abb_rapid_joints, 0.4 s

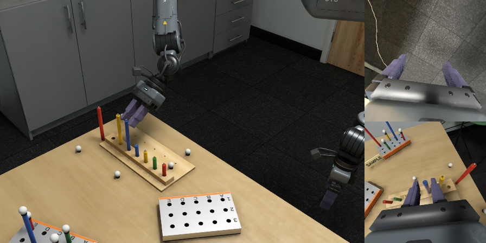R joints 2 97 -63 110 14 -43 -62, 363 -634 881, 59 -49 -64, -64 -77 0, 30. L joints -2 -5 -28 86 -1 -78 102, 383 2 703, 8 -15 -99, -95 27 -12, 94. Torso joints 462. Base. Camera 1294 -296 1594, -79 -15 -59, -19 98 1
T_ROB_R: MoveAbsJ [2.0,97.0,-63.0,109.7,14.4,-43.3,-62.1], vmax, fine, tool0;
T_ROB_R: g_MoveTo 30.0;
T_ROB_L: MoveAbsJ [-2.5,-4.6,-27.7,85.6,-1.1,-77.7,101.9], vmax, fine, tool0;
T_ROB_L: g_MoveTo 94.0;
Set_torso [461.8];
Set_base [0.0,0.0,0.0];

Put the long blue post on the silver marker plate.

T_ROB_R: MoveAbsJ [1.6,91.2,-62.6,103.4,15.7,-41.6,-65.1], vmax, fine, tool0;
T_ROB_L: MoveAbsJ [-2.4,-4.6,-27.7,85.6,-1.1,-77.7,101.9], vmax, fine, tool0;
Set_base [0.1,0.0,0.0];
